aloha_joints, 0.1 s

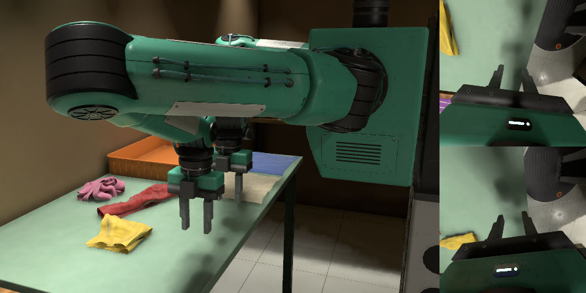R joints 96 9 -111 122 -96 70 22, 357 37 93, 0 1 -100, -100 0 0, 40. L joints 104 52 -126 140 75 -68 -1, 361 217 93, 1 0 -100, -100 0 -1, 40. Torso joints 637. Base. Camera -5 976 489, 37 -89 -26, -93 -38 -1
[1.812, 0.901, -2.192, 2.444, 1.314, -1.189, -0.017, 0.37, 1.674, 0.162, -1.935, 2.122, -1.671, 1.214, 0.388, 0.36, 0.637, 0.000, 0.000, 0.000]

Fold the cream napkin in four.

[1.812, 0.899, -2.192, 2.444, 1.315, -1.189, -0.015, 0.37, 1.674, 0.163, -1.935, 2.123, -1.672, 1.214, 0.388, 0.36, 0.637, -0.001, -0.056, 0.002]
